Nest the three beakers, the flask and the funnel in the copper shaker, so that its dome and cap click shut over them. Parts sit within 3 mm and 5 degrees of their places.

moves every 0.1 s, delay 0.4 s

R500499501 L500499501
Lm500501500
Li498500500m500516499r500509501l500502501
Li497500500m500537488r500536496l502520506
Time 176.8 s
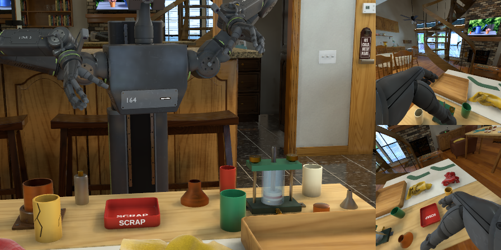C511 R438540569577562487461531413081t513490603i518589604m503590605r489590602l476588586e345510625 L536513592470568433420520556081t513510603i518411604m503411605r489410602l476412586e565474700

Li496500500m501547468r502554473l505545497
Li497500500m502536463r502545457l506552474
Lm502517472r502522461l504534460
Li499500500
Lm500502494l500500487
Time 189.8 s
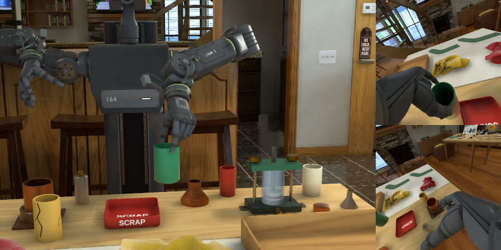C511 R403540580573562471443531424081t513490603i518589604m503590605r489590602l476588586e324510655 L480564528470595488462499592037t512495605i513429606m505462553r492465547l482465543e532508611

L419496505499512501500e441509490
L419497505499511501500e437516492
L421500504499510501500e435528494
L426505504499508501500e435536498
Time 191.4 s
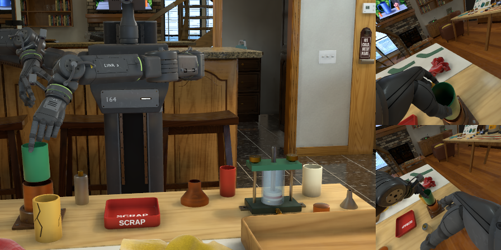C511 R403540580573562471443531424081t513490603i518589604m503590605r489590602l476588586e324510655 L409565530468595499494499600037t512495605i513429606m505462553r492465547l482465543e481525604

hold
hold
hold
L501501502
L500504503499500501500
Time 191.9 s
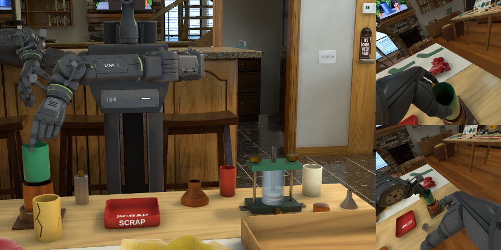C511 R403540580573562471443531424081t513490603i518589604m503590605r489590602l476588586e324510655 L410565530468595499494499600037t512495605i513429606m505462553r492465547l482465543e481525604

L501507503
L501510503
L501514502
L501518501
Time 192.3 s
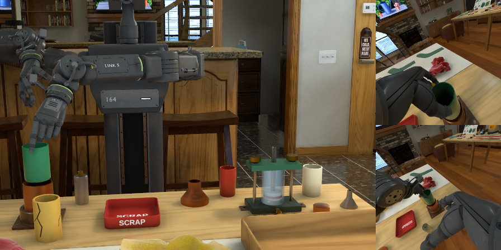C511 R403540580573562471443531424081t513490603i518589604m503590605r489590602l476588586e324510655 L410566530468595498494500600037t512495605i513429606m505462553r492465547l482465543e481525604

L501523501
L501525501
L501525501
L501524502
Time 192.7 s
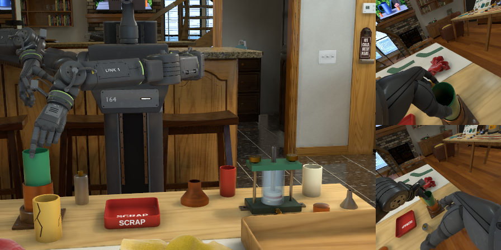C511 R403540580573562471443531424081t513490603i518589604m503590605r489590602l476588586e324510655 L410570531467594498494500600037t512495605i513429606m505462553r492465547l482465543e482528604

L501522502
L501519502
L501513501
L501506501
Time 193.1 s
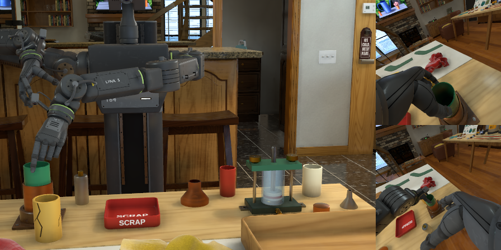C511 R403540580573562471443531424081t513490603i518589604m503590605r489590602l476588586e324510655 L410579530467594498494500600037t512495605i513429606m505462553r492465547l482465543e481533604

hold
hold
hold
L501500502t501491500i500509500
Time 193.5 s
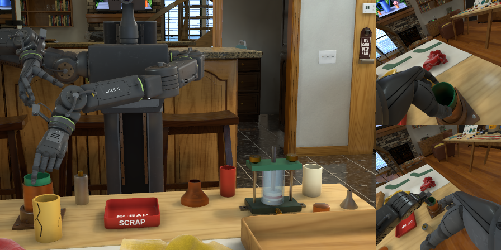C511 R403540580573562471443531424081t513490603i518589604m503590605r489590602l476588586e324510655 L409584531467594498494500600037t512495605i513429606m505462553r492465547l482465543e481535604

L501501502t499500500i500501500
Lt500501500i500499500
L502499501t500502500i501499500
L504491502t500502500i500498500
L508484504500499501500t500502500i500497500
L521480510499496501500t500504500i500493500m500501503r500501503l500501502
